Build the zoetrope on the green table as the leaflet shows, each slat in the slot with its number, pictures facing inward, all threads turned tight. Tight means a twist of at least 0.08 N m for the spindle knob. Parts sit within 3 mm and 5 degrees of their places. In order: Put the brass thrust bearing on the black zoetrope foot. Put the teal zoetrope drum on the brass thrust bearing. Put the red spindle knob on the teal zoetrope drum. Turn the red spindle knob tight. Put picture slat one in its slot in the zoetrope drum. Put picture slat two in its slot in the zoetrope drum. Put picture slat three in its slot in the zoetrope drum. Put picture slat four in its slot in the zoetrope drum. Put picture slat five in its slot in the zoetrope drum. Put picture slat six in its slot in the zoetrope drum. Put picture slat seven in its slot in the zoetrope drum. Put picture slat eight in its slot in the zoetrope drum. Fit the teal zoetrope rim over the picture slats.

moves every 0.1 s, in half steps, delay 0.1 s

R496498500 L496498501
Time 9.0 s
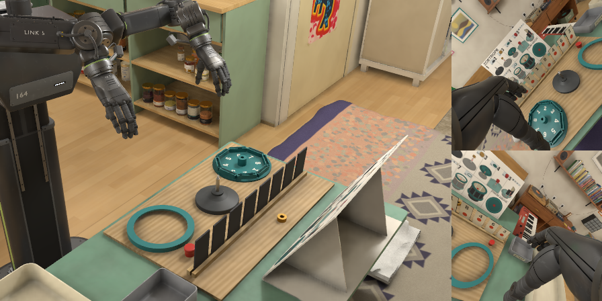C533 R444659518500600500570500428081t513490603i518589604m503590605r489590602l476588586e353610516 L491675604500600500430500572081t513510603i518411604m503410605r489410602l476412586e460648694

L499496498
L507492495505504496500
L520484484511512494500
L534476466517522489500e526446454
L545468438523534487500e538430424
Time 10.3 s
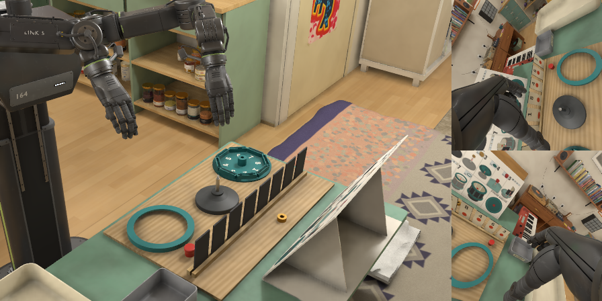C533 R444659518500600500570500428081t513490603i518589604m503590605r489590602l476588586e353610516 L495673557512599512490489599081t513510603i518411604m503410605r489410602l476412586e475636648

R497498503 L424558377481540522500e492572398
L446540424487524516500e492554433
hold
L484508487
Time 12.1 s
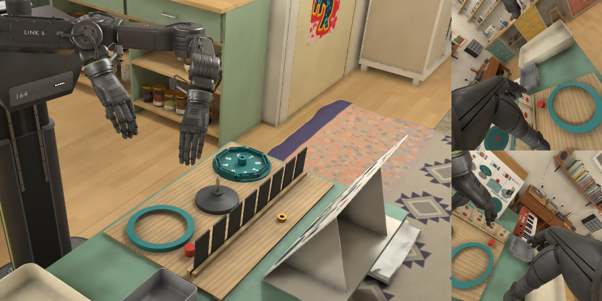C533 R444659518500600500570500428081t513490603i518589604m503590605r489590602l476588586e353610516 L481684533500600500518500598081t513510603i518411604m503410605r489410602l476412586e474649628

B517515511
B529524518
B538532524
B544538528
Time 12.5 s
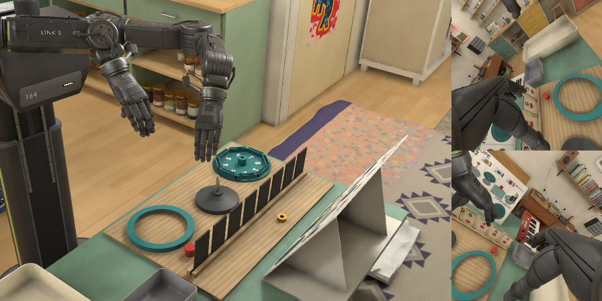C533 R457659520500600500572500431081t513490603i518589604m503590605r489590602l476588586e364610515 L494683536501600501514499599081t513510603i518411604m503410605r489410602l476412586e482649630

B547542530
B548543531
B546541530
B542536527
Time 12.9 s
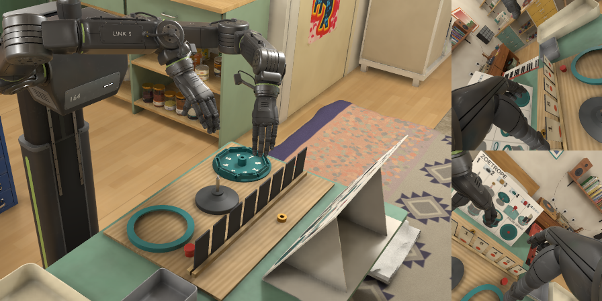C533 R497659530500600500579500438081t513490603i518589604m503590605r489590602l476588586e406609516 L532684549500600500505500600081t513510603i518411604m503410605r489410602l476412586e512649643

B535530523
B525522517
B514512509
hold
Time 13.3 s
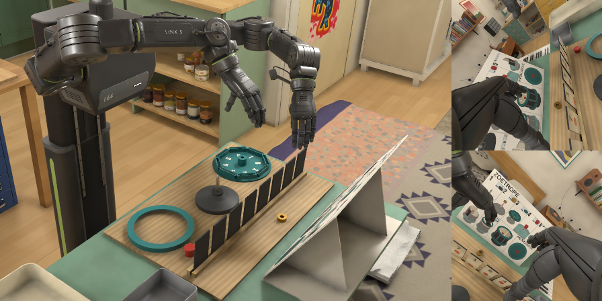C533 R517659536499600500582501442081t513490603i518589604m503590605r489590602l476588586e426609518 L551685558499600500500500600081t513510603i518411604m503410605r489410602l476412586e525648650

hold
hold
hold
hold
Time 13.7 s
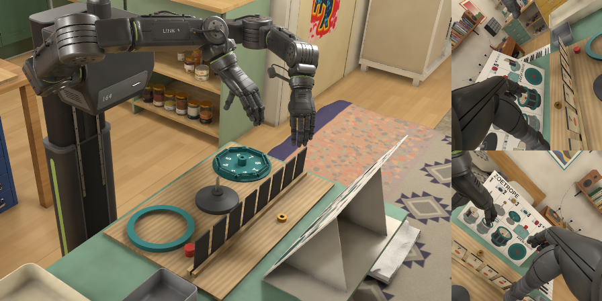C533 R514659536500600500582500442081t513490603i518589604m503590605r489590602l476588586e426609517 L549683557500600500500500600081t513510603i518411604m503410605r489410602l476412586e525648649

hold
hold
hold
hold
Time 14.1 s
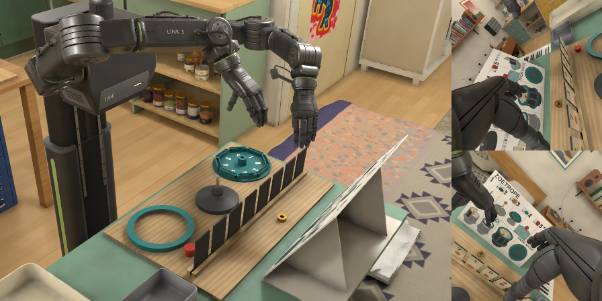C533 R515659536500600500582500442081t513490603i518589604m503590605r489590602l476588586e426610518 L550684557500600500500500600081t513510603i518411604m503410605r489410602l476412586e525649649

hold
hold
hold
hold
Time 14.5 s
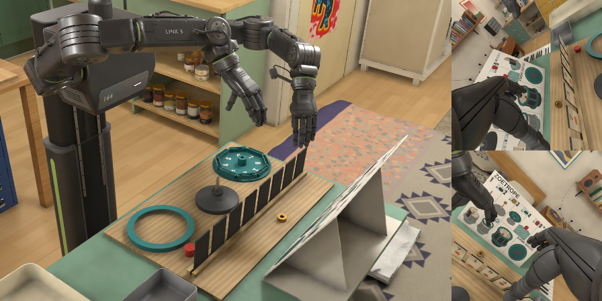C533 R515659536500600500582500442081t513490603i518589604m503590605r489590602l476588586e426610518 L550684557500600500500500600081t513510603i518411604m503410605r489410602l476412586e525649649

E498500
E481500
E452500
E423499
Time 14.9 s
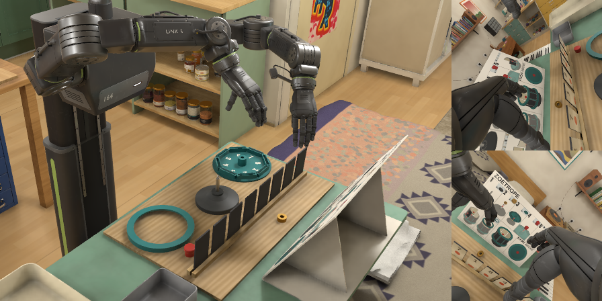C533 R515659536500600500582500442081t513490603i518589604m503590605r489590602l476588586e426610518 L550684557500600500500500600081t513510603i518411604m503410605r489410602l476412586e525649649

E408499
E417499
E445499
hold
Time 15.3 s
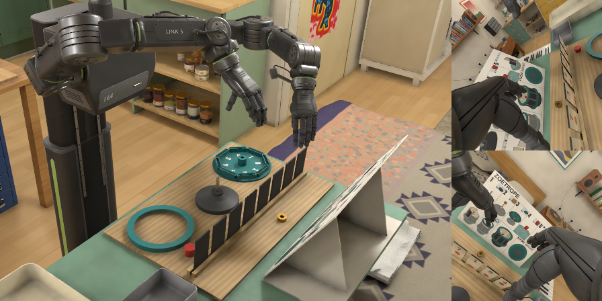C533 R515659536500600500582500442081t513490603i518589604m503590605r489590602l476588586e426610518 L550684557500600500500500600081t513510603i518411604m503410605r489410602l476412586e525649649

hold
hold
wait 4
Lr500502500
Li501500500m501500500r500521501l501508504
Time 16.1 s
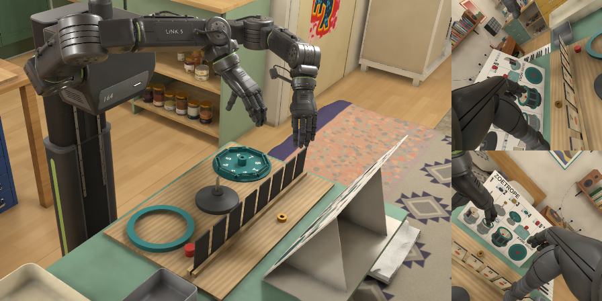C533 R515659536500600500582500442081t513490603i518589604m503590605r489590602l476588586e426610518 L550684557500600500500500600081t513510603i518411604m503410605r489410602l476412586e525649649

Li502500500r501546487l503534504
Lm502500500r502551465l506553486
Lr502534454l505545465
Ll503523463
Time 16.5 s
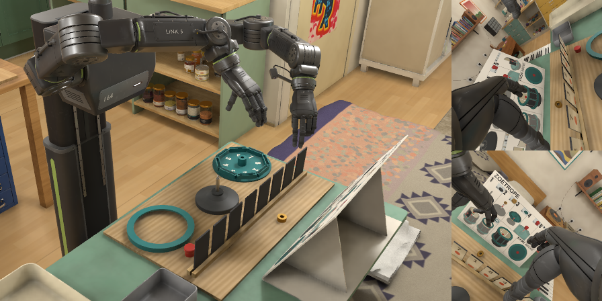C533 R515659536500600500582500442081t513490603i518589604m503590605r489590602l476588586e426610518 L550684557500600500500500600081t513510603i519411604m505410605r491461580l481457584e525649649

Lr501502488l500503477
Lr500500498l500500493
Lr500500498
Rr500498500 Ll501500497
Ri501500500m501500500r500479500l501492504 Ll500499497
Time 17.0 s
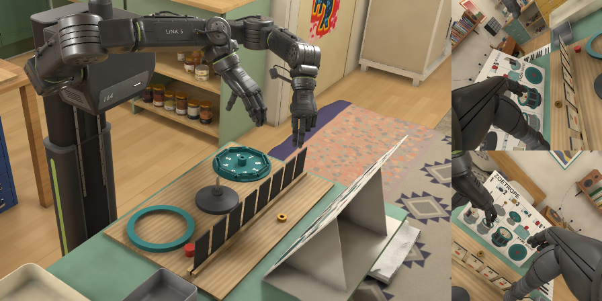C533 R515659536500600500582500442081t513490603i518589604m503590605r489590602l476588586e426610518 L550684557500600500500500600081t513511603i520411604m505410605r492466558l482468553e525649649

Ri502500500r501453487l503466504
Rm502500500r502449465l506447486
Rr502466454l505455465
Rr501489468l503477463
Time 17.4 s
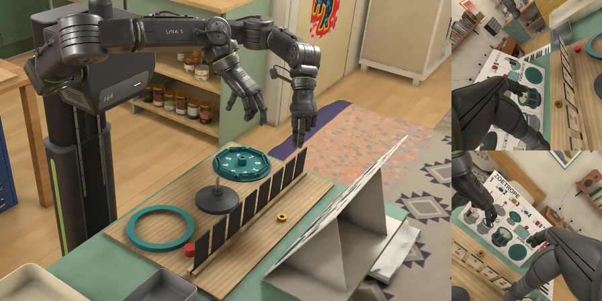C533 R515659536500600500582500442081t513490603i519589604m504590605r490545590l479554590e426610518 L550684557500600500500500600081t513511603i520411604m505410605r492466556l482467550e525649649

Rr501499485l500497478
Rr500500496l500500493
R498502501500498500500t500503501i500494501m500497500l500501496 L495500503t500497501i500506501m500503500
R506512501500494500500t500509501i500488501m500491500r500500499 L488504514500504500500t500491501i500512501m500509500
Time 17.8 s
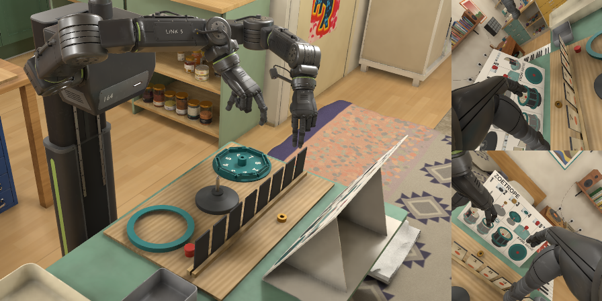C533 R515659536500600500582500442081t513489603i520589604m505590605r492534557l482532553e426610518 L550684557500600500500500600081t513511603i520411604m505410605r492466556l482467550e525649649

R516530501500486500500t500511501i500486501m500488500 L476512532500510500500t500488501i500514501m500512500
R536562502500470500500t500512500i500488500m500488500 L457524560500522500500t500489500i500512500m500512500
R556594503500456500500t500511500i500489500m500488500 L437538588500532500500t500489500i500511500m500512500
R569618505500444500500t500512500i500489500m500488500e551586486 L421550610500540500500t500488500i500511500m500512500
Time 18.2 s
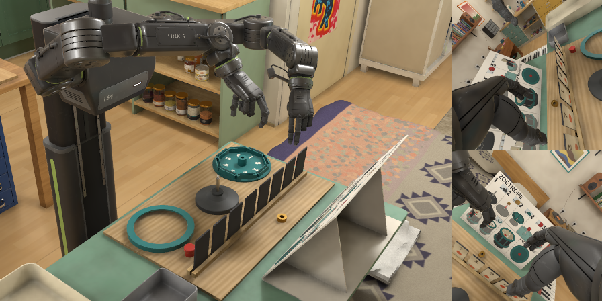C533 R519665536499600500587501450060t513502604i520573606m505577605r492534556l482533551e430615516 L546686563500600500506500600060t513498604i520427605m505424605r492466556l482467550e525651658

R578632504500438497500t500507500i500496500m500488500e556600490 L413554623500544500500t500492500i500504500m500512500
R581638504500434497500t500505500i500495500m500495500e560610499 L408556626501546502500t500495500i500505500m500505500
R580640502500434497500t500504500m500496500 L407556629501548502500t500496500m500504500
R577636502500436497500t500504500 L406560627502548503500e462518610
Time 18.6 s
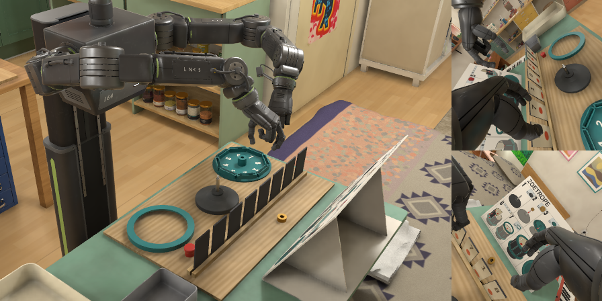C533 R530682537499600500597501477042t513511605i520566606m505565605r492534556l482533551e437626515 L535694579501600500526500597042t513489605i520434606m505435605r492466556l482467550e523655672

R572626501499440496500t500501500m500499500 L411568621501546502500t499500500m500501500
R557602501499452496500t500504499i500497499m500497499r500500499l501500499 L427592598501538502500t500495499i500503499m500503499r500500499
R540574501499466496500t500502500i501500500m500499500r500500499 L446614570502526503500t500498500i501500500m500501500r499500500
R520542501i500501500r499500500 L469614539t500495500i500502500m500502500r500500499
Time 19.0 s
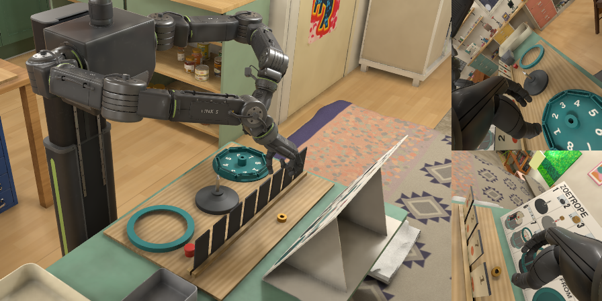C533 R542702537499600500600501510036t513514604i520562605m505563605r492534556l482533550e446645519 L522704597501600499548500588037t512486604i520438605m505437605r492466555l482467550e517658689

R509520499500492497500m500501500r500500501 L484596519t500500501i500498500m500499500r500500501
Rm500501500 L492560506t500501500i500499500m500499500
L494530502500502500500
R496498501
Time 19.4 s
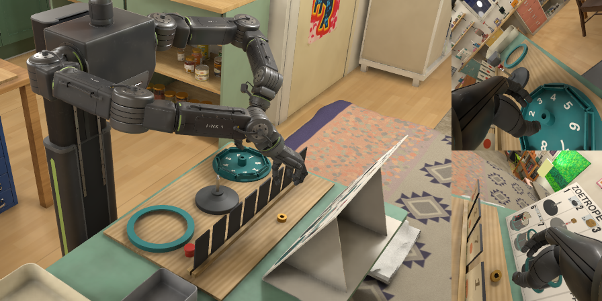C533 R545707537500600500598500517035t513516605i520563605m505563605r492534556l482533550e449652521 L518721602500600500553500585034t513484605i520437605m505437605r492466556l482467550e515663691

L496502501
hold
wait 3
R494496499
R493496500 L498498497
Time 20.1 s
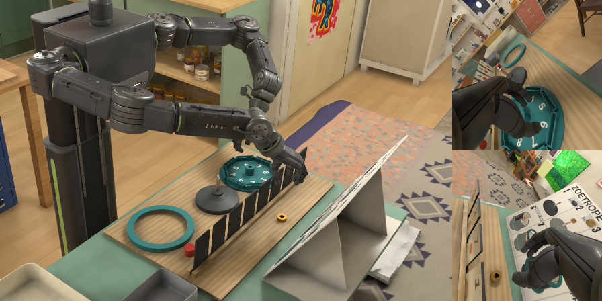C533 R545707537500600500598500517035t513516605i520563605m505563605r492534556l482533550e449652521 L518722603500600500554500584035t512485604i520437605m505437605r492466556l482467550e515663691

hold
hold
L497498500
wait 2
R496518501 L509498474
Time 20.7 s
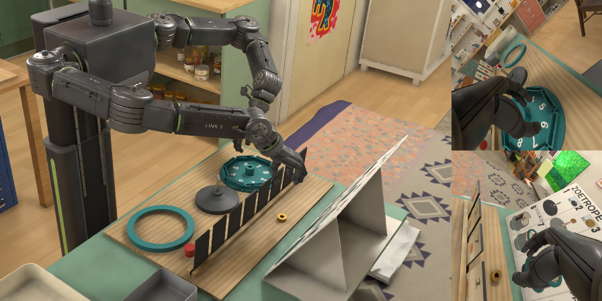C533 R544707537500600500598500517035t513516605i520563605m505563605r492534556l482533550e448651521 L518722602500600500554500584035t512485604i520437605m505437605r492466556l482467550e515664691

R496544498 L520498449
R496582498 L530500428500498500500e531508429
R498610497 L532500424
R497624500500498500500 L524500444
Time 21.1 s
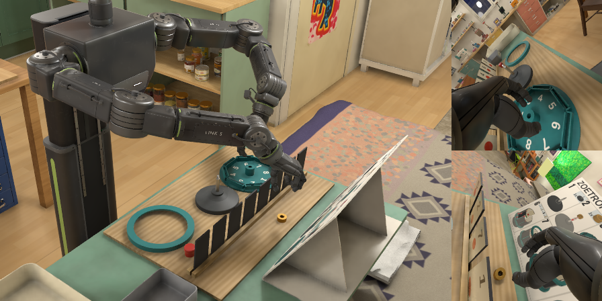C533 R544715537500600500598500517035t513516605i520563605m505563605r492534556l482533550e449655521 L521722595499600500554500584035t513485604i520437605m505437605r492466556l482467550e518665685

R496622501e511576534 L511496468
R494600502e511564534
R494574502e508548529 L498496497
R496542501 L497498500499500498500
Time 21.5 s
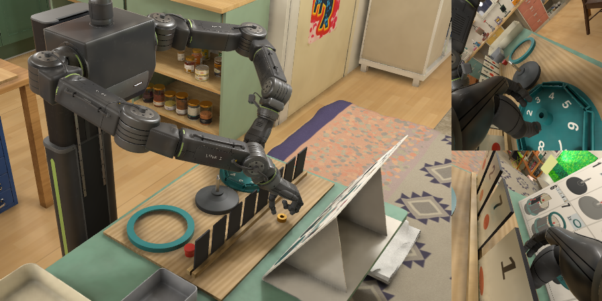C533 R544734537499600500598500518035t513516605i520563605m505563605r492534556l482533550e451667526 L524722590500600500553500585035t513485604i520437605m505437605r492466556l482467550e520665678

R496522501
hold
hold
hold
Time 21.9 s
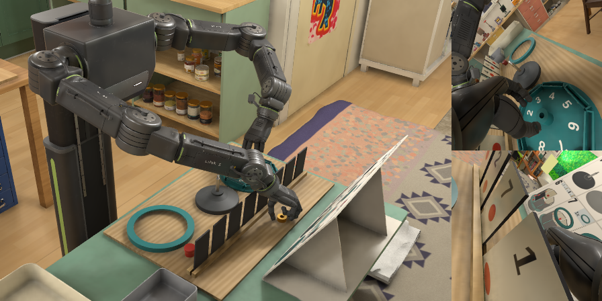C533 R544737537500600500598500518035t513516604i520563605m505563605r492534556l482533550e451669528 L524722589500600500553500585035t513485604i520437605m505437605r492466556l482467550e520665678

hold
Ri501500500
Rt500503500i500497500m500498500
Rt500505500i500495500m500495500
R493500500
Rt500505500i500495500m500495500
Rt500505500i500495500m500495500
